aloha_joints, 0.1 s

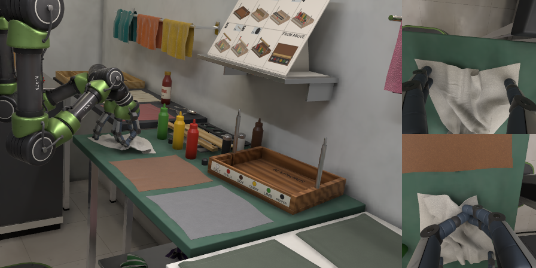R joints -27 -7 131 -17 -87 -158, 415 -88 37, -1 0 -100, -100 0 1, 0, tips 0 -7 141, 12 -4 143, -12 4 144. L joints -27 -5 124 -17 -83 -157, 441 75 15, 0 0 -100, 100 0 0, 126, tips 0 75 145, 12 -75 146, -12 -74 146. Torso joints 558. Base. Camera -183 -1454 532, 53 80 -28, 84 -53 10
[-0.467, -0.080, 2.165, -0.294, -1.448, -2.737, 1.00, 0.000, 0.075, 0.145, 0.012, -0.075, 0.146, -0.012, -0.074, 0.146, -0.464, -0.125, 2.282, -0.288, -1.522, -2.761, 0.00, 0.000, -0.007, 0.141, 0.012, -0.004, 0.143, -0.012, 0.004, 0.144, 0.558, 0.000, 0.000, 0.000]

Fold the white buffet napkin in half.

[-0.467, -0.082, 2.162, -0.295, -1.443, -2.736, 1.00, 0.000, 0.075, 0.146, 0.012, -0.072, 0.146, -0.012, -0.074, 0.146, -0.462, -0.149, 2.330, -0.286, -1.546, -2.770, 0.00, 0.000, 0.007, 0.134, 0.012, -0.015, 0.137, -0.012, -0.008, 0.139, 0.558, 0.000, 0.000, 0.000]
